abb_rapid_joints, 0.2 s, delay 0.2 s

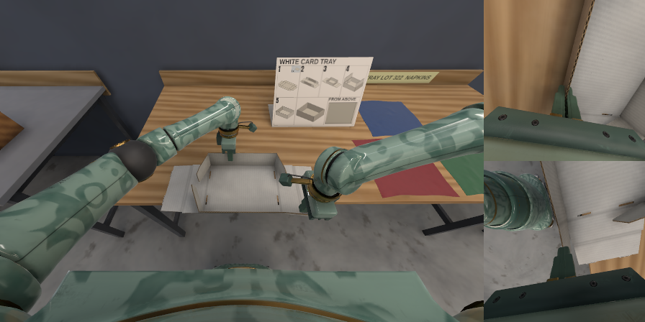R joints 107 44 -128 139 91 -75 28, 300 -181 107, 0 2 -100, 100 -1 0, 0. L joints 68 4 -69 56 99 -114 -5, 529 46 50, -13 1 -99, -99 0 13, 2. Torso joints 345. Base. Head 0 54. Camera 137 0 571, 58 0 -81, 0 -100 0
T_ROB_R: MoveAbsJ [106.7,43.9,-128.0,138.5,91.2,-74.5,28.3], vmax, fine, tool0;
T_ROB_R: g_MoveTo 0.0;
T_ROB_L: MoveAbsJ [68.0,4.3,-69.4,56.0,99.3,-114.2,-5.5], vmax, fine, tool0;
T_ROB_L: g_MoveTo 2.0;
Set_torso [344.6];
Set_base [0.0,0.0,0.0];
Set_head [0.1,54.3];

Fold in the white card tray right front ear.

T_ROB_R: MoveAbsJ [96.1,43.3,-127.7,139.5,80.8,-77.4,35.5], vmax, fine, tool0;
T_ROB_L: MoveAbsJ [68.0,4.4,-69.4,56.2,99.3,-114.1,-5.4], vmax, fine, tool0;
T_ROB_L: g_MoveTo 0.0;
